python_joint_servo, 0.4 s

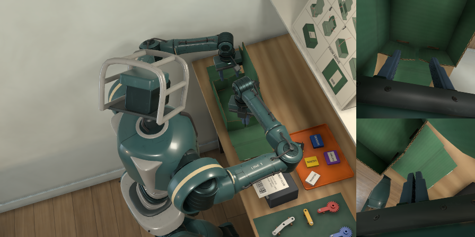R joints 75 7 -82 94 75 -97 46, 393 48 117, 1 0 -100, 63 -78 1, 3. L joints 58 51 -61 92 70 -93 -75, 490 304 78, 1 0 -100, -94 34 -1, 56. Torso joints 399. Base. Camera -161 -821 1591, 19 57 -80, 85 -50 -16
right.servo_j([1.302, 0.118, -1.434, 1.639, 1.306, -1.693, 0.808])
right.gripper.move(0.003)
left.servo_j([1.016, 0.895, -1.067, 1.599, 1.227, -1.622, -1.307])
left.gripper.move(0.056)
torso.move(0.399)
base.move(0.000, 0.000, 0.000)

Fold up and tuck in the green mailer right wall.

right.servo_j([1.229, 0.289, -1.396, 1.824, 1.271, -1.726, 1.273])
right.gripper.move(0.000)
left.servo_j([0.998, 0.881, -1.084, 1.563, 1.224, -1.612, -1.321])
